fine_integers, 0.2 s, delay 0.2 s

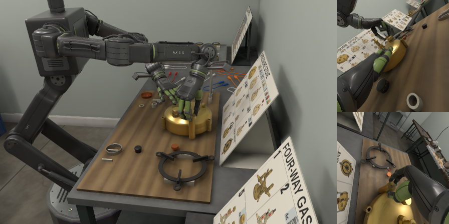R 556 -394 111, 0 0 -100, -68 -73 0, 25, tips 15 26 124, 25 66 125, 5 66 125, -10 43 56, -22 42 51. L 474 -169 29, 18 -35 -92, -41 82 -39, 30, tips 55 -104 74, 26 -143 97, 4 -154 101, -17 -145 97, -40 -123 85. Base. Camera 492 -1297 601, -2 89 -46, 100 -1 -5
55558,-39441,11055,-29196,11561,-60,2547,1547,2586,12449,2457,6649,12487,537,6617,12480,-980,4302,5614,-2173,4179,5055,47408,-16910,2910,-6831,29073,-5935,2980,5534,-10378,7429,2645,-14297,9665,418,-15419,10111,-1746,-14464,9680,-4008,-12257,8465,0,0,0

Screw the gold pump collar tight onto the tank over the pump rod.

55617,-39524,11026,-31396,507,-43,3870,1521,2035,12446,2348,7294,12499,639,7274,12480,-980,4202,6014,-2173,3979,5555,47172,-16520,1366,-7045,29462,-4920,1398,5500,-10421,7436,2645,-13997,9965,418,-12519,12311,-1751,-14408,9884,-4014,-12256,8463,-10,-11,0
